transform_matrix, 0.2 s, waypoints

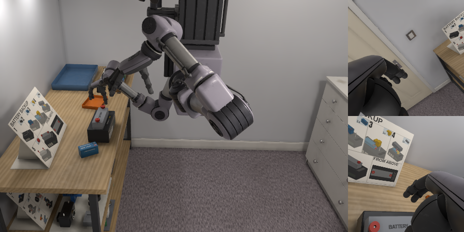R 477 -345 266, 0 1 -100, 84 -54 0, 87, tips 15 -4 124, 25 97 126, 5 99 125, -11 40 66, -27 38 60. L 220 311 642, 0 0 -100, -100 0 0, 96, tips 15 12 123, 26 -105 124, 5 -106 125, -16 -106 122, -40 -102 103. Base. Camera 111 1267 1099, -2 -87 -50, -100 1 4
right matrix: 0.537 0.843 0.001 0.477 0.843 -0.537 0.010 -0.345 0.009 -0.005 -1.000 0.266; gripper: 0.087; thumb: 0.015 -0.004 0.124; index: 0.025 0.097 0.126; middle: 0.005 0.099 0.125; ring: -0.011 0.040 0.066; little: -0.027 0.038 0.060
left matrix: 0.000 -1.000 0.000 0.220 -1.000 0.000 0.001 0.311 -0.001 0.000 -1.000 0.642; gripper: 0.096; thumb: 0.015 0.012 0.123; index: 0.026 -0.105 0.124; middle: 0.005 -0.106 0.125; ring: -0.016 -0.106 0.122; little: -0.040 -0.102 0.103
base: 0.000 0.000 0.000

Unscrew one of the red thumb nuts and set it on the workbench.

right matrix: 0.978 0.208 0.001 0.487 0.208 -0.978 0.005 -0.335 0.002 -0.005 -1.000 0.226; gripper: 0.056; thumb: 0.015 0.013 0.124; index: 0.024 0.080 0.126; middle: 0.005 0.081 0.125; ring: -0.011 0.041 0.066; little: -0.027 0.037 0.061
left matrix: 0.000 -1.000 0.000 0.220 -1.000 0.000 0.001 0.311 -0.001 0.000 -1.000 0.643
